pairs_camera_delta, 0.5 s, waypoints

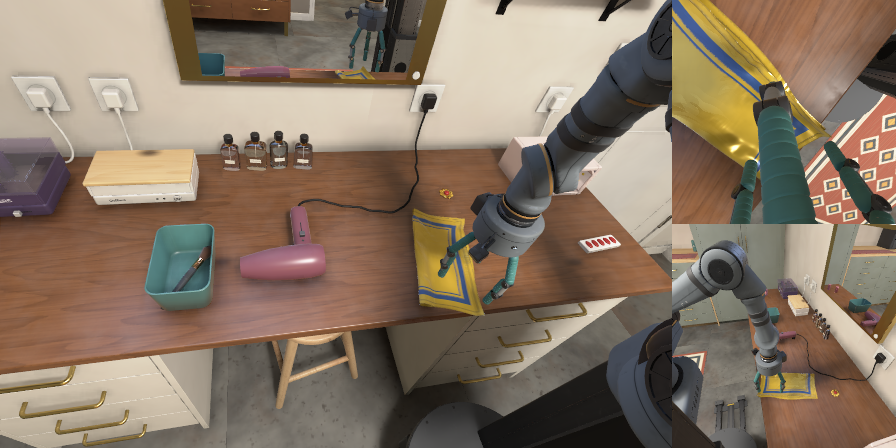R 281 111 741, -11 65 75, 99 13 2, 100. Base. Camera 645, 11 -66 -74

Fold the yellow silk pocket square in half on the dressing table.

position x=-3 y=+32 z=+25 rotation rx=-0.2 ry=-0.5 rz=-0.7 grip=-1 | base forward=+0 left=+0 turn_left=+0.0
